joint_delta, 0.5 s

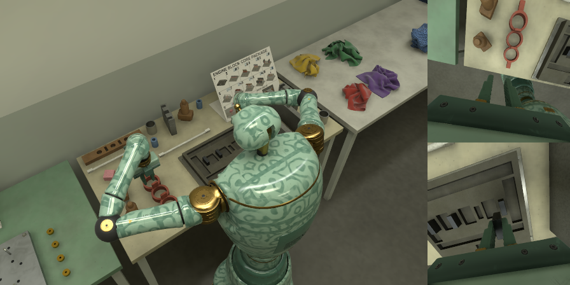R joints 79 49 -82 108 112 -108 97, 452 -229 941, -1 -1 -100, -6 -100 1, 15. L joints 94 75 -67 128 153 -135 105, 349 328 1112, 0 1 -100, 0 -100 -1, 24. Torso joints 347. Base. Camera -459 514 2221, 56 -34 -76, -57 -82 -4

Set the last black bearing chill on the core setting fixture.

R454385482425422541493492 L500500500501500501500500 B500500500
